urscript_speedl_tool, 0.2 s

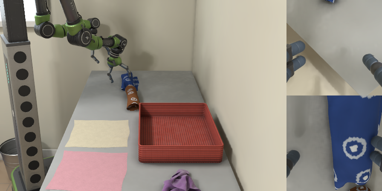R -142 740 2160, 32 95 2, 95 -32 5, 101, tips 0 -59 145, 12 59 146, -12 59 146. L -271 662 2370, 53 85 0, -75 47 -46, 82, tips 0 50 146, 12 -49 147, -12 -49 147. Base. Camera 1587, 0 37 93, 100 0 0

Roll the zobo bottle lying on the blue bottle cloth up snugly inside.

speedl(in_tool([0.003, -0.056, -0.018, 0.03, 0.00, 0.00]), a=5) # right
rq_move(53) # right
set_thumb([0.000, 0.000, 0.000]) # right
set_index([0.000, 0.000, 0.000]) # right
set_middle([0.000, 0.000, 0.000]) # right
speedl(in_tool([0.000, 0.000, 0.000, 0.00, 0.00, 0.00]), a=5) # left
rq_move(90) # left
set_thumb([0.000, 0.000, 0.000]) # left
set_index([0.000, 0.000, 0.000]) # left
set_middle([0.000, 0.000, 0.000]) # left
set_base([0.000, 0.000, 0.00])
